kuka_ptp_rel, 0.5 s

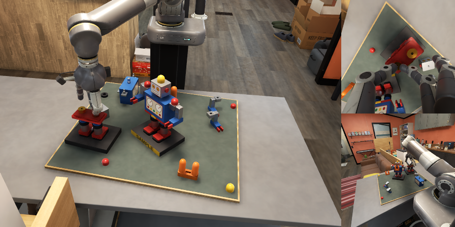R joints -6 62 -52 61 18 90 86, 725 -226 164, -1 -1 -100, -88 -47 2, 5, tips 0 -14 172, 30 96 175, 0 14 175, -30 96 175. Torso joints 788. Base. Camera 1499 44 752, -80 -1 -60, -4 100 5

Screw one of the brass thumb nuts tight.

PTP_REL {A1 -0.06, A2 -0.78, A3 0.27, A4 0.38, A5 -0.49, A6 -0.20, A7 -1.53}
GRIP(32.6)
SET_thumb({thumb_x 0.0, thumb_y -27.1, thumb_z 8.2})
SET_index({index_x 0.0, index_y 25.5, index_z -16.2})
SET_middle({middle_x 0.0, middle_y 36.7, middle_z 13.8})
SET_ring({ring_x 0.0, ring_y 23.0, ring_z -13.3})
